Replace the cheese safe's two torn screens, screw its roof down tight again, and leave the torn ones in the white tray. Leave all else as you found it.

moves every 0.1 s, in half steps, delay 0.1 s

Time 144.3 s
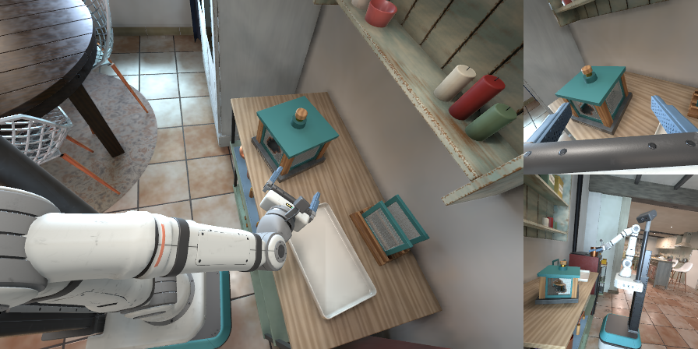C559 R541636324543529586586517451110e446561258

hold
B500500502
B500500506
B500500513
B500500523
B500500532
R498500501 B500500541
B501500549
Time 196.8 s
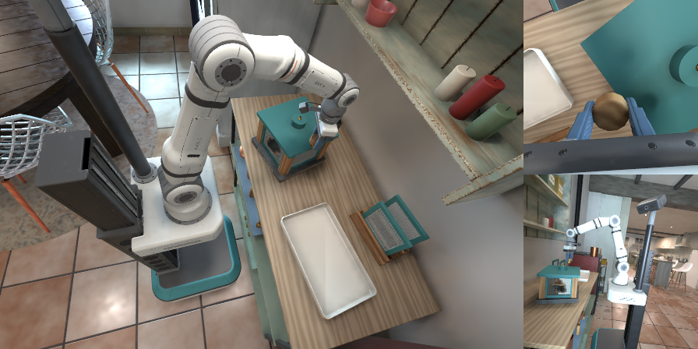C559 R568662377501600500492500600042e490566345

R520562439500434500500
R518572450500436500500
R513580465499436498500
R506588477499436498500
R503592486500434500500
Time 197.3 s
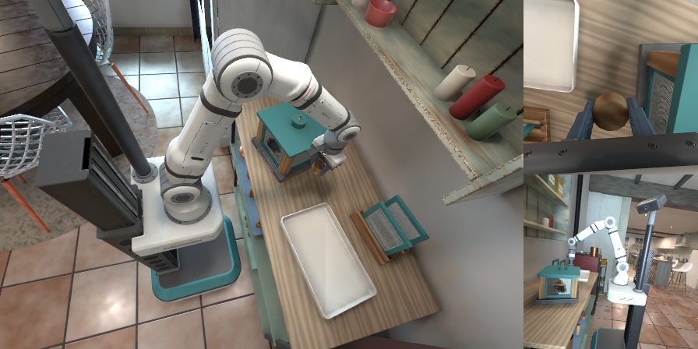C559 R574680362501600500437501578042e500569342

R503596493500434500500
R502594496500436500500
R501590497500440500500
R499580498500452500500
R500570500500468500500
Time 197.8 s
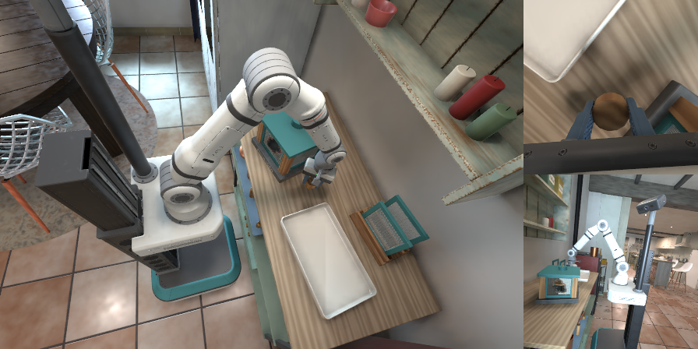C559 R575705360501600500404501529042e515578345

R498552501502484499500
R498534501
R499516498
hold
hold
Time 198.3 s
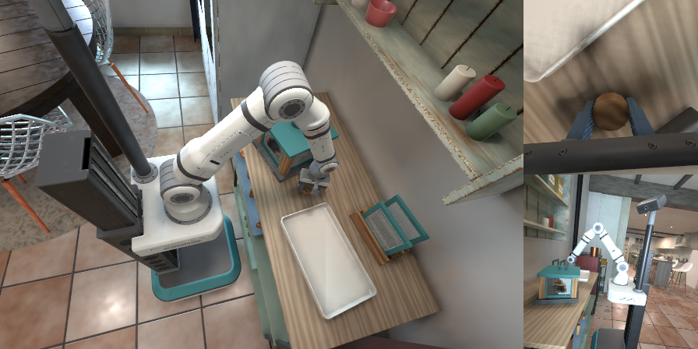C559 R575718360501600500401501515042e522584347

R500502500498500501513
hold
hold
hold
hold
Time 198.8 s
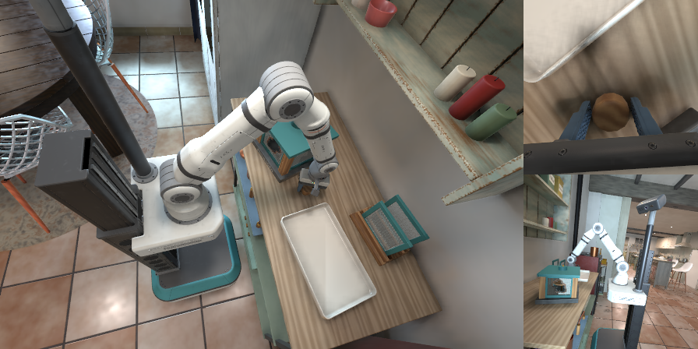C559 R575718360501600500401501515055e522584347

hold
R500478500500500500529
R500454500499498498500
R500432500495490496500
R500422500491480494500
R499416503485466488500
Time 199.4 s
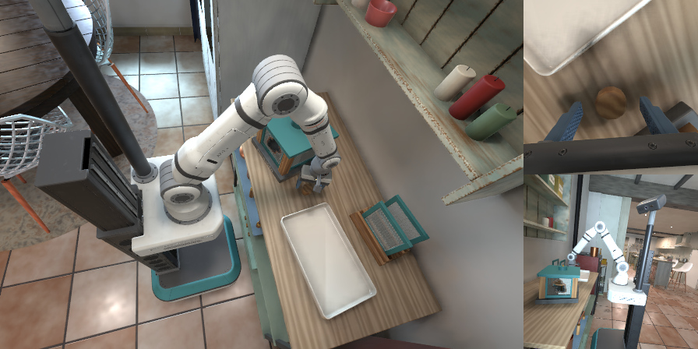C559 R575709360502600498401502511083e517580346

R497414507479454483500
R495414515476448478500
R491416523476448478500
R488418532476448475500
R484418541476450475500
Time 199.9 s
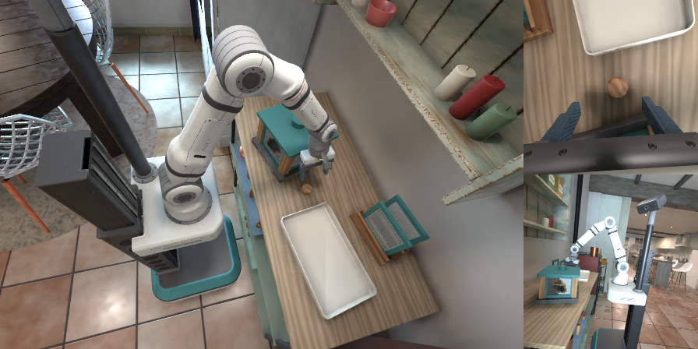C559 R574687363522596485406517470084e497569347

R478418550477452477500
R474420555476450478500
R468428561476450478500
R466438568476450478500
R464454573477448479500
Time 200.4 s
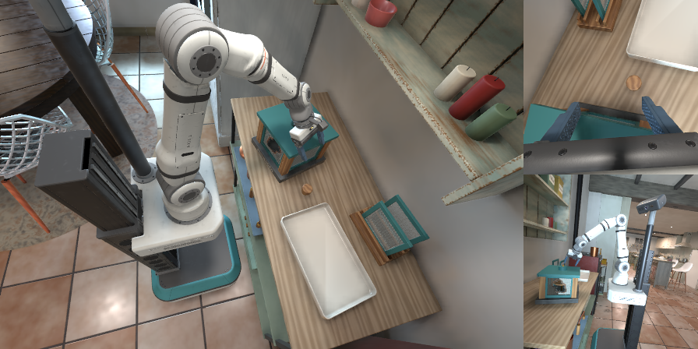C559 R567665377551584482436524427084e476562344

R463466579475448480500
R463474582475448480500
R459478584477448479500
R461478578480452480500
R464478569482456483500
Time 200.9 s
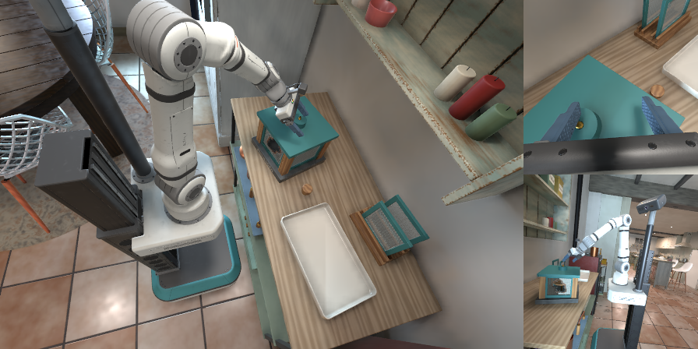C559 R556656398573568494481512402084e468561343

R475490552487466487500
R485504536492478491500
R495508518495490496500
R499504506
hold
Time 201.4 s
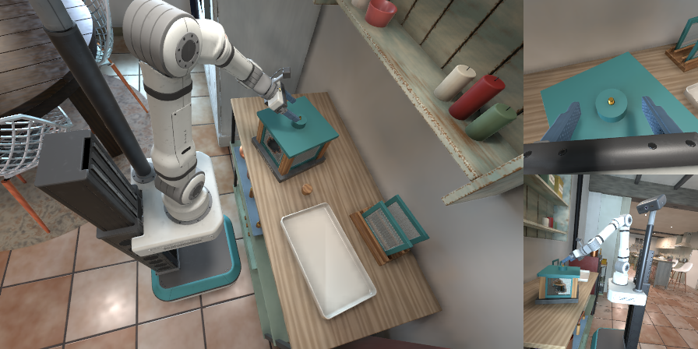C559 R550654411580560507508501400084e467561345

hold
hold
R514520500
R527542501
R533554502
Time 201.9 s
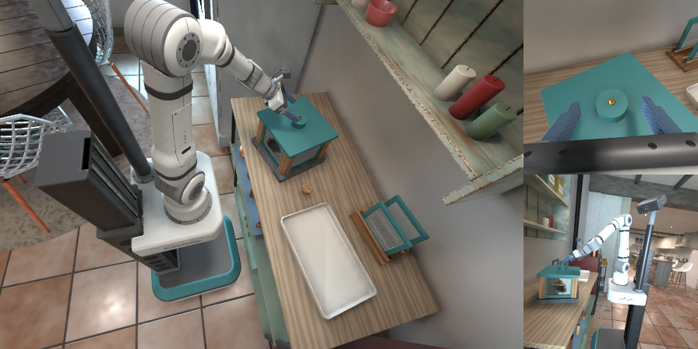C559 R551655411580560507508501400084e468562346

R530552502502498499500
R524542501
R520532501
R511516502
hold
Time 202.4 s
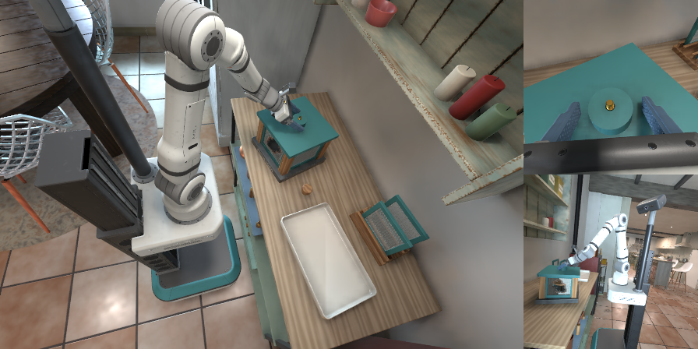C559 R559668412580560508509501400084e476565356

R499498498
hold
R500500500500500500460
R500500500500500500460
R500500500500500500460
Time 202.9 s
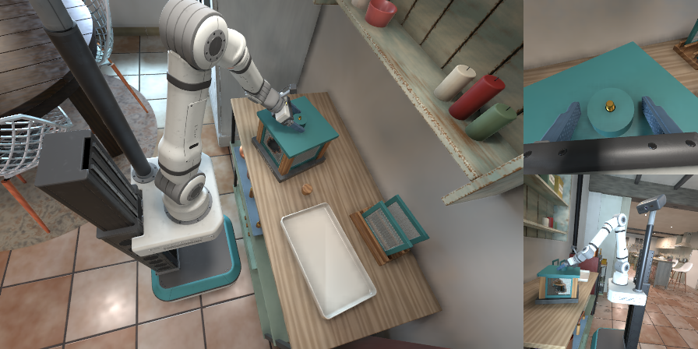C559 R559668412580560508509501400084e476565356

R500500500500500500460
R500500500500500500460
R500500500500500500460
R500500500500500500490
R500500500500500500490
R500500500500500500490
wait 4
R500478500
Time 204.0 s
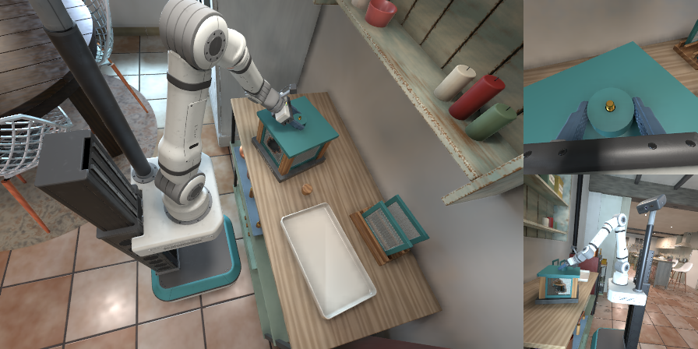C559 R559668412580560508509501400059e477565356

R500454500
R499440498
R497438499
R495442508
R487448520
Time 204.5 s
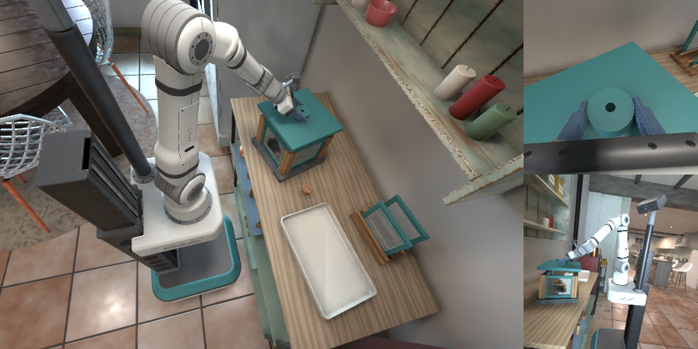C559 R559656412580560508509501400059e472563349

R472454545501500497500
R457462569
R446478586
R443496592499500498500
R443510592
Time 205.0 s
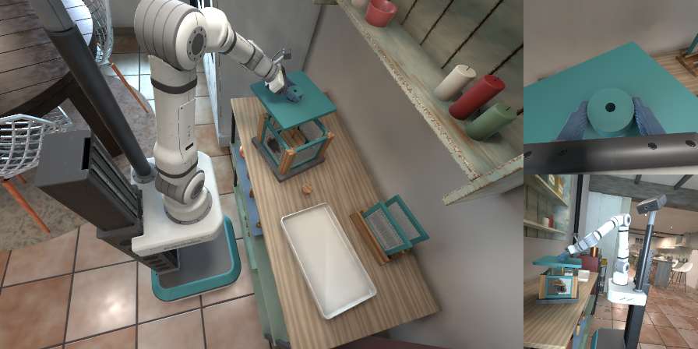C559 R548647427580559508508501400059e469562351

R443516592
R444524589501498502500
R444534587
R446540586
R448544584
